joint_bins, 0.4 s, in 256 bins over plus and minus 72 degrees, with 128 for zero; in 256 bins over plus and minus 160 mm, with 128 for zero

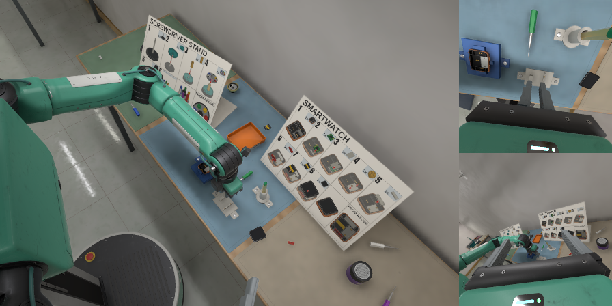R joints 25 41 33 120 -81 89 5, 493 -388 483, 62 76 -21, 67 -65 -37, 110. L joints 65 16 -83 91 -114 90 87, 555 -7 76, -1 0 -100, 24 -97 0, 16. Torso joints 735. Base. Camera 389 -402 1021, 21 48 -85, 92 -40 1

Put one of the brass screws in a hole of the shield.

128 128 128 128 128 128 128 255 123 122 124 117 122 121 126 30 128 128 128 128
